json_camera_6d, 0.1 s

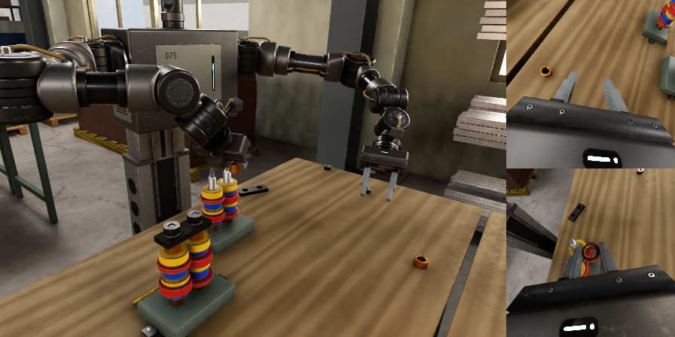R -42 -13 832, 26 37 89, 93 15 -33, 31. L 305 62 871, -33 87 -38, -91 -18 37, 50. Base. Camera 518, 2 -93 -37
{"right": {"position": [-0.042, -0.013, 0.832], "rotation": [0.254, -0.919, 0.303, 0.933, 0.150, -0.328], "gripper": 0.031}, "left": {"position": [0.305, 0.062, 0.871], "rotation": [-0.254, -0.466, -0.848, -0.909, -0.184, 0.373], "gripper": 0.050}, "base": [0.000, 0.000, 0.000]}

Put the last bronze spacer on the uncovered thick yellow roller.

{"right": {"position": [-0.088, -0.026, 0.835], "rotation": [0.192, -0.929, 0.317, 0.963, 0.116, -0.243], "gripper": 0.000}, "left": {"position": [0.345, 0.102, 0.841], "rotation": [-0.181, -0.455, -0.872, -0.954, -0.133, 0.267], "gripper": 0.050}, "base": [0.000, 0.000, 0.000]}
